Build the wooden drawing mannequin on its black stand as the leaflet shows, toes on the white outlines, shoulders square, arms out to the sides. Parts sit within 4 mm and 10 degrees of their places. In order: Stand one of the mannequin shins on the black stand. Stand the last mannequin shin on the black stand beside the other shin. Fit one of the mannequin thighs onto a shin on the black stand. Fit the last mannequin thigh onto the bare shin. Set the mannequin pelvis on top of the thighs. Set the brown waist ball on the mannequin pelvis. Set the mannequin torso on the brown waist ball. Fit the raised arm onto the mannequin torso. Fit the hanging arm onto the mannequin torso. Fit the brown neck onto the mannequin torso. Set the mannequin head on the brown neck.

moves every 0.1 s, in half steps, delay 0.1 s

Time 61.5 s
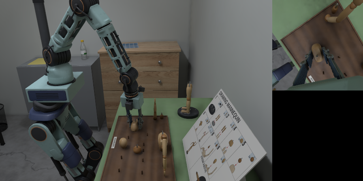C523 R493649495507598516593500463038e447502489

R500476500e491482515
R500450500
R503424501500498500500
R506410504
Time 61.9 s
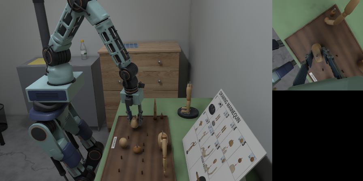C523 R493642495507599516593499463038e445499491

R517402510500498500500
R530400516
R548406521499496503500
R562416531
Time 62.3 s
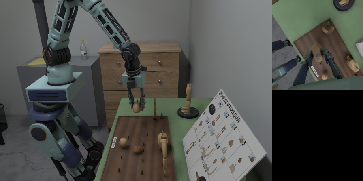C523 R498620498507599515594499465038e435488500

R576432538
R587446542500498500500
R594464544500496500500
R597476546
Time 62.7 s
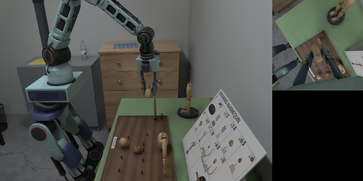C523 R515606506505599515594501467038e438487506

R598484548501498497500
R598488548501498497500
R600488548499498498500
R602488549499496498500
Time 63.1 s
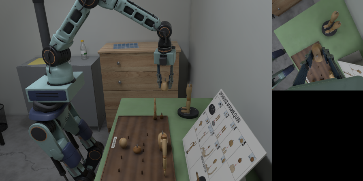C523 R536603517504599516595501469038e451496508

R600488549
R598488548499498498500
R592488544
R583490539499498498500
